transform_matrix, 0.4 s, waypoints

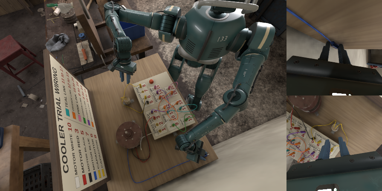R 417 -330 983, 32 -1 -95, 0 -100 1, 25. L 596 209 776, 0 71 -71, -100 -1 0, 25. Base. Camera 698 -46 1598, -35 -23 -91, -40 91 -8
right matrix: 0.947 -0.002 0.320 0.417 0.000 -1.000 -0.007 -0.330 0.320 0.007 -0.947 0.983; gripper: 0.025
left matrix: 0.004 -1.000 -0.004 0.596 -0.706 -0.006 0.708 0.209 -0.708 0.000 -0.706 0.776; gripper: 0.025
base: 0.000 0.000 0.000

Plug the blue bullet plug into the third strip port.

right matrix: 0.948 -0.002 0.320 0.418 0.001 -1.000 -0.008 -0.329 0.320 0.007 -0.947 0.983
left matrix: 0.003 -1.000 -0.004 0.597 -0.707 -0.005 0.707 0.210 -0.707 0.001 -0.707 0.774; gripper: 0.000
